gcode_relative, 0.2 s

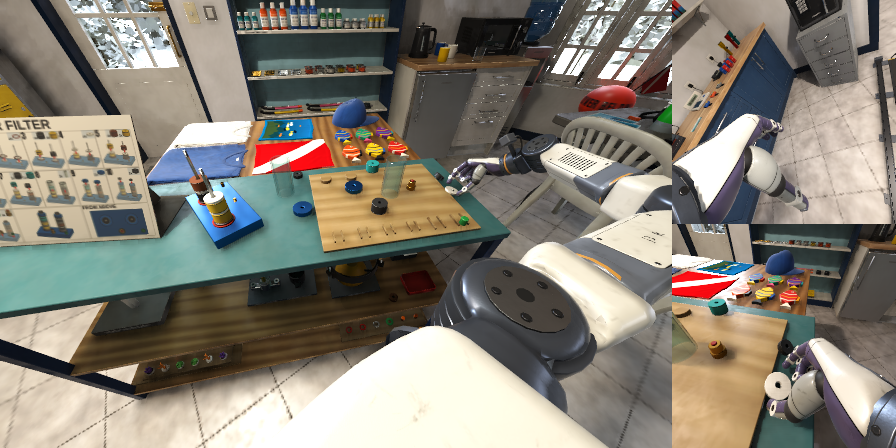R 292 -759 25, 32 44 -84, 79 -61 -2, 34, tips 15 13 124, 15 81 126, 6 44 75, -10 40 66, -21 39 59. L 100 731 205, 0 0 -100, 12 -99 0, 96, tips 15 12 123, 21 -106 124, 4 -106 125, -13 -107 122, -28 -104 102. Base. Head -43 44. Camera 110 -56 445, 53 -49 -69, -68 -73 0

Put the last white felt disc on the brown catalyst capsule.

T1 G91 G1 X0.7 Y-0.6 Z-1.3 A0.0 B0.0 C0.0 S34.3
